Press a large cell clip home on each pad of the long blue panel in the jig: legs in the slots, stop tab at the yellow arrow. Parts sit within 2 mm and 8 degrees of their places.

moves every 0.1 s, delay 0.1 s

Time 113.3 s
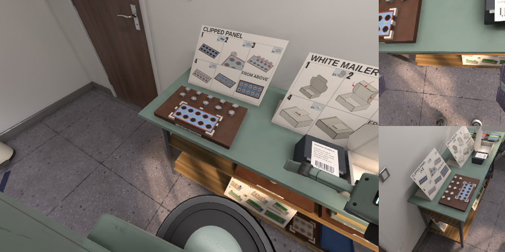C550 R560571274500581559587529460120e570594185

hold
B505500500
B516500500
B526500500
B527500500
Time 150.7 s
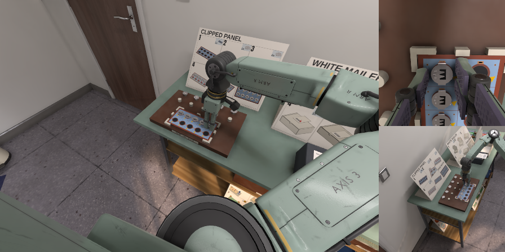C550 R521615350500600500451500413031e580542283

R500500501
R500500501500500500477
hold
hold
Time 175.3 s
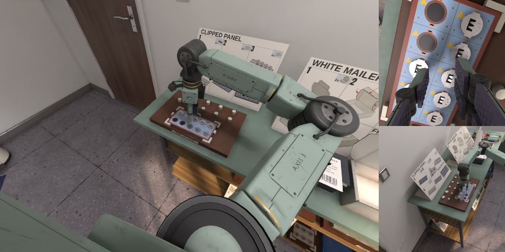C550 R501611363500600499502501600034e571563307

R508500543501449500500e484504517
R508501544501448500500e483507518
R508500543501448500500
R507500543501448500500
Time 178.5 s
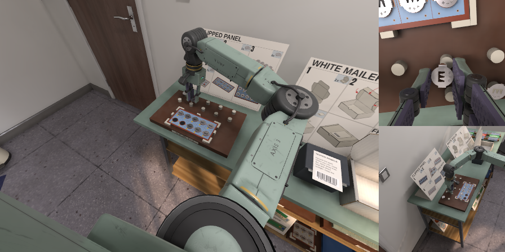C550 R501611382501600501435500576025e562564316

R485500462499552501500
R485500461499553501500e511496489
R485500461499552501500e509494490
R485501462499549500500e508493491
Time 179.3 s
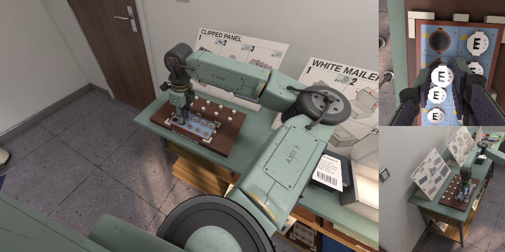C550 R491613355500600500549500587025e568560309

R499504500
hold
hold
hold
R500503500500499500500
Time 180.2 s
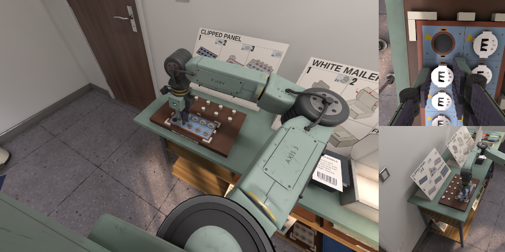C550 R491617355500600500548500588026e568561309

hold
hold
R500500500
R500496500
R500492500500500500490
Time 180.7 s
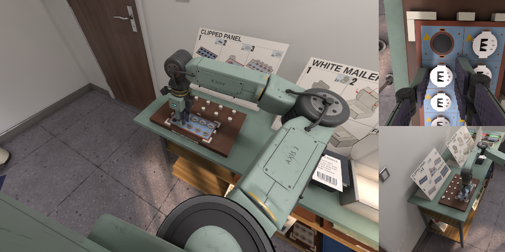C550 R491616355500600500548500588031e568561309

R500493500500500500478
hold
hold
hold
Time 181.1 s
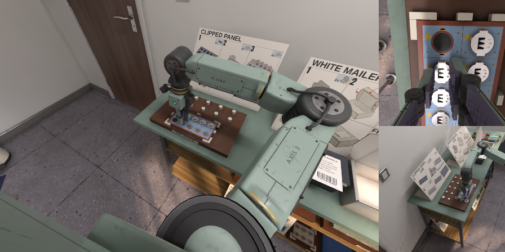C550 R491614355500600500548500588008e568560309

hold
R500501500
R500504501
R501508501
R501510500
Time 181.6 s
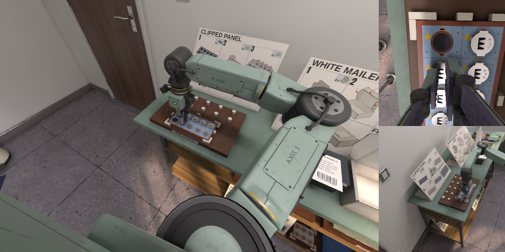C550 R491615355500600500548500588008e568561309

R500511500
hold
R500511500
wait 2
R500500500
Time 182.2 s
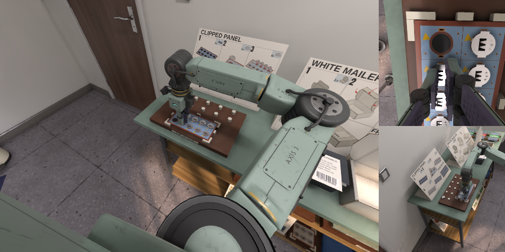C550 R491616355500600501548499588008e569561309

R500490502499500500526
R501484512500502500500
R501484525500504500500
R502492541500506500500
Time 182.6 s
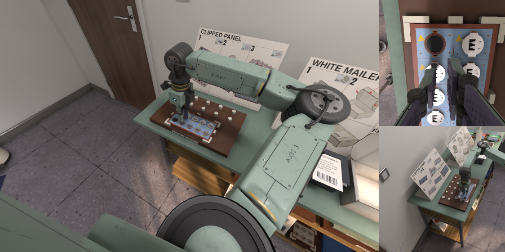C550 R491611361500600500551500586020e566559311

R502498552500508500500
R503500558500509500500
R502500558500509499500
R503500559501510499500
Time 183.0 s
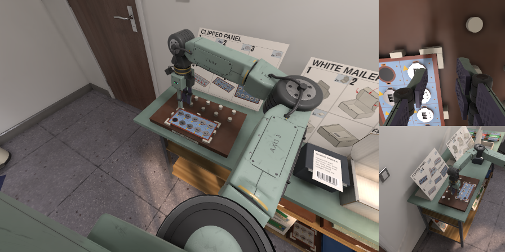C550 R492611384500600498561501579034e554559320

R502500558502510500500
R502501548502508500500
R501503534502505500500
R501504518
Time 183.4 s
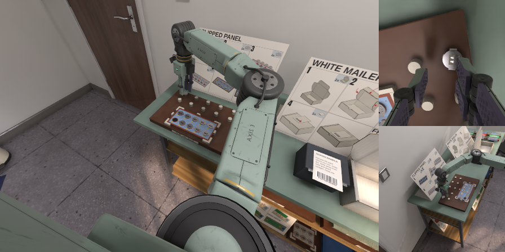C550 R493611404500600499570501572034e540560328

R501505506
R500504501
R500502500
hold
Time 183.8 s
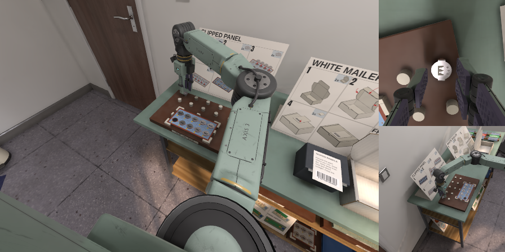C550 R493613405500600500570500571034e540561328

hold
hold
R499505500
R499510500499501500500
R499509500
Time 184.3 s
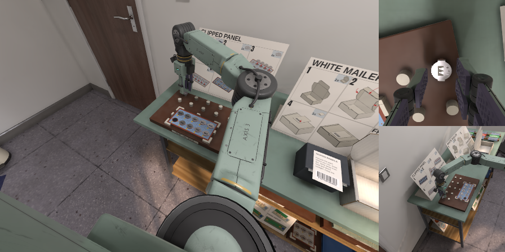C550 R493614405500600500570500571034e540562329

R500505500
hold
R500502500
R499501500501500500483
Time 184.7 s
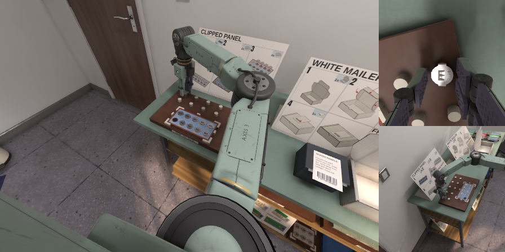C550 R493616405500600499571501571034e540563329

hold
hold
hold
hold
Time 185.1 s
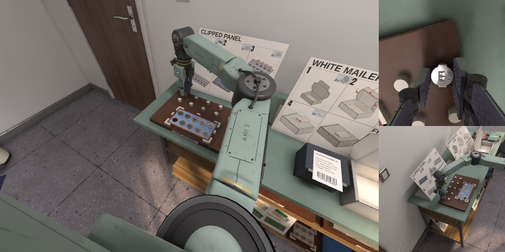C550 R492616405500600500571500571025e540563328

hold
hold
R500495500
R500490498
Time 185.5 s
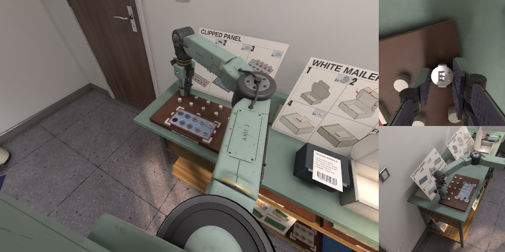C550 R492616405500600500571500571025e540562328

R498488489500498500500
R495490477499496500500
R492494463499494500500
R490498453499492500500
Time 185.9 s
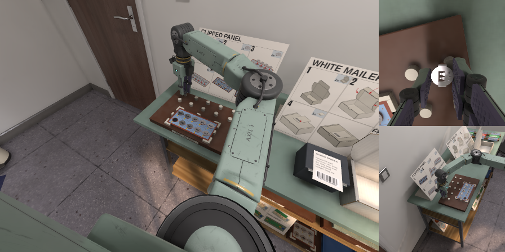C550 R491611398500600500568500573025e546559325

R489500448499491500500e527500484
R488500447499491500500e522500486
R488500447499491500500e520499486
R489501450498492500500
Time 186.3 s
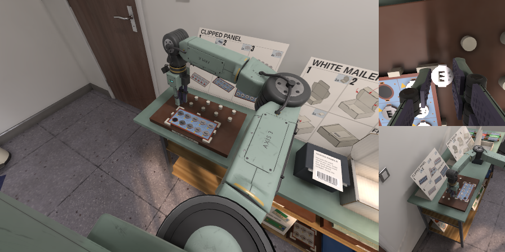C550 R486611376501600501558499582025e557558318

R491503459498493500500
R493506469499495500500
R495507483
R498507495499499501500
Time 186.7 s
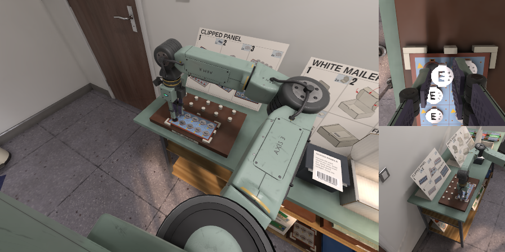C550 R483613360501600501550499586025e561559315

hold
hold
R500500500
hold
hold
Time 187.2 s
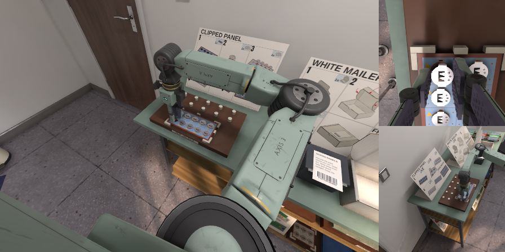C550 R483614360500600500550500587025e561560315

R500503499
R499506498500499500500
R499506499
R500505500500500499510
R500503500500500500506
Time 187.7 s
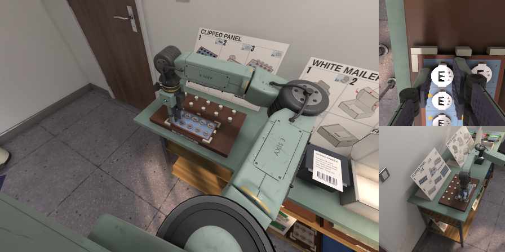C550 R482616359500600500549500587025e561560315

R500501500500500500500
hold
hold
R500496500
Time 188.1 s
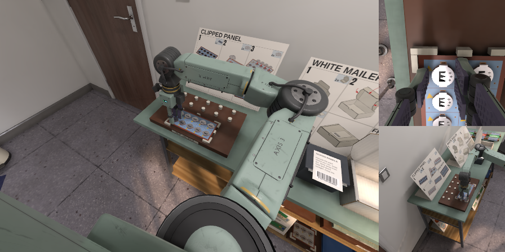C550 R482617359500600500549500587031e561560315

R500492500500500500490
R500493500500500500478
hold
hold
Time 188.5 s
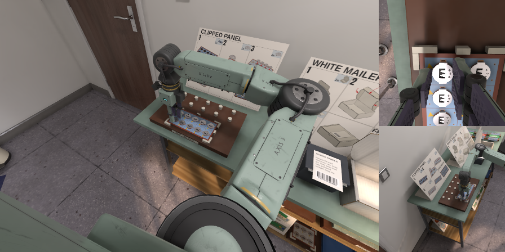C550 R482614359500600500549500587016e561559315

hold
R500500500
hold
R500504501
R501508501
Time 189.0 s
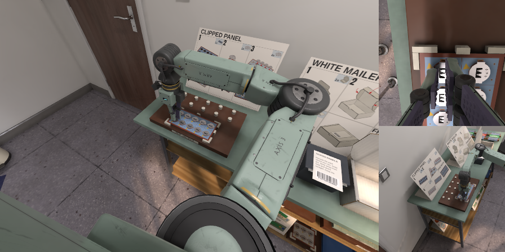C550 R482615359500600500549500587008e561560315

R501511501
R500511500
hold
hold
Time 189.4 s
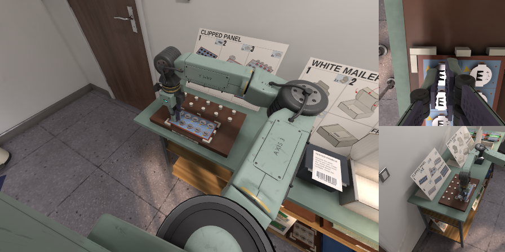C550 R482616360500600500549500587008e561561316

R501500500
R501490500501500500526
R503481497506500500500
R505475492512500500540
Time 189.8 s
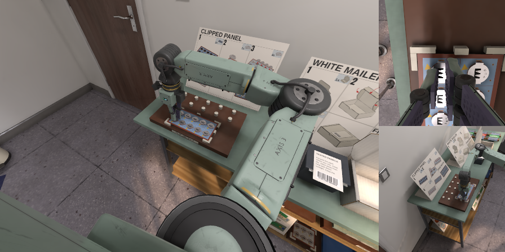C550 R483612359500600503549497587013e562558314

R507469488520500501540
R509464484525500501540e526481466
R509468486522500500540e521486471
R507476490516500500540
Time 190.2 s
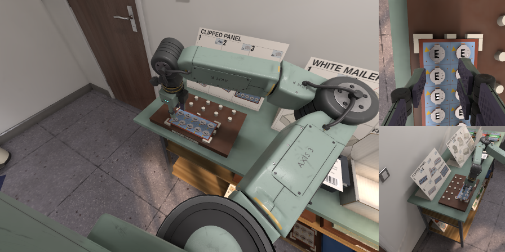C550 R487598353499594535549470582047e572550302

R503488495508500500540
R501496499503500500540
R500500500500500500540
R500501500499500500540
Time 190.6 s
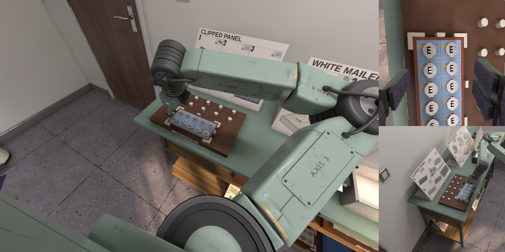C550 R488595352499591542549463579082e574549298

R500500500500500500538
hold
hold
hold
